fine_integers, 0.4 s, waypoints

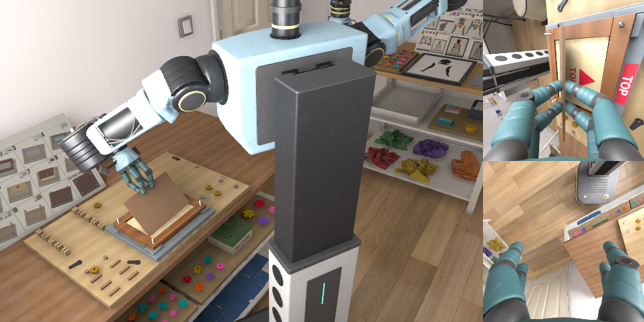R 341 -369 425, 0 0 -100, 0 100 0, 112, tips 19 -66 131, 19 66 131, -19 66 131, -19 -66 131. L 325 323 147, -52 -33 -78, 71 33 -62, 0, tips 19 7 131, 19 -7 131, -19 -7 130, -19 7 131. Base. Camera -734 470 904, 76 -34 -55, -43 -90 -4
34132,-36927,42457,-1,-31400,-26,11170,1858,-6591,13113,1857,6580,13117,-1857,6579,13118,-1857,-6577,13118,32541,32334,14721,-14314,-23171,8509,0,1887,697,13065,1857,-723,13066,-1857,-677,13016,-1857,748,13070,0,0,0

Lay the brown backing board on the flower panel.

34114,-36872,42476,3,-31412,-19,11170,1858,-6583,13116,1857,6567,13123,-1857,6567,13123,-1857,-6567,13123,33646,32413,12065,-13812,-22881,8279,45,1887,-294,12606,1857,898,12251,-1857,861,12224,-1857,-898,12216,-16,11,1
